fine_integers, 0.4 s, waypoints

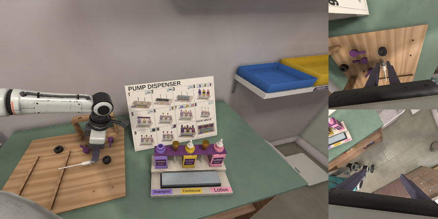R 297 -412 387, 0 0 -100, 0 -100 0, 128. L 336 447 65, -22 26 -94, -76 -65 0, 25. Base. Head 26 38. Camera 148 38 576, 71 34 -62, 44 -90 0
29701,-41206,38665,-31403,-8,-5,12800,33634,44668,6548,-26900,12324,4668,2519,0,0,0,4528,6633

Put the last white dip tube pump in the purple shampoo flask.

29708,-41195,38667,-31405,-7,-3,12800,32607,45955,2766,-26912,12300,4709,2518,-2,-6,-1,4521,6633
